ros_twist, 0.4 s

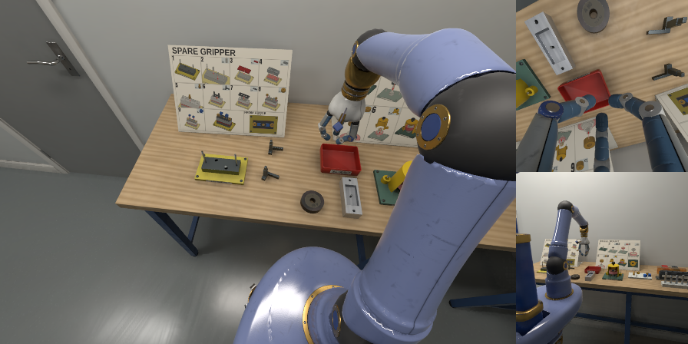R 508 110 170, 0 1 -100, 63 78 1, 22, tips 0 -19 146, 17 9 146, -17 9 147. Base. Head 19 57. Camera 7 174 663, 52 18 -83, 33 -94 0

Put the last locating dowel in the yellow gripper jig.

twist: {linear: {x: 0.063, y: -0.251, z: -0.005}, angular: {x: 0.00, y: 0.00, z: 0.00}}
gripper: {position: 0.022}
thumb: {thumb_x: 0.000, thumb_y: 0.000, thumb_z: 0.000}
index: {index_x: 0.000, index_y: 0.000, index_z: 0.000}
middle: {middle_x: 0.000, middle_y: 0.000, middle_z: 0.000}
cmd_vel: {linear: {x: 0.000, y: 0.000}, angular: {z: 0.000}}
head: {pan: 0.00, tilt: 0.00}
